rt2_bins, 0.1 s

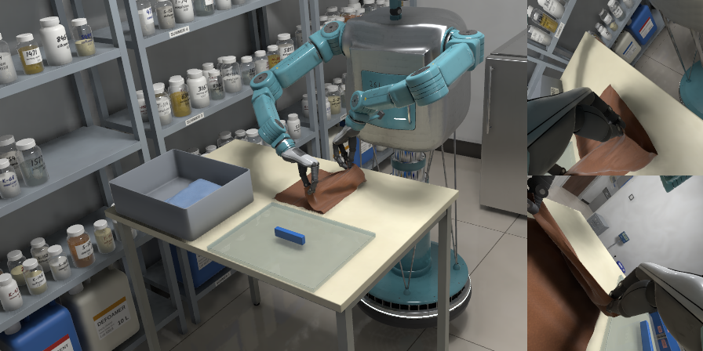R 530 -49 61, 20 25 -95, -4 97 25, 0, tips 12 43 124, 21 48 125, 2 49 125. L 327 -43 59, 21 25 -95, -5 97 25, 0, tips 12 -44 124, 22 -50 125, 4 -50 126. Base. Camera 1858 994 953, -66 -61 -44, -63 76 -12

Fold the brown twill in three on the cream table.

0 128 128 128 128 128 128 255 128 128 128 128 128 128 128 128 128 128 129 128 129 129 128 255 128 128 128 128 128 128 128 128 128 128 128 128
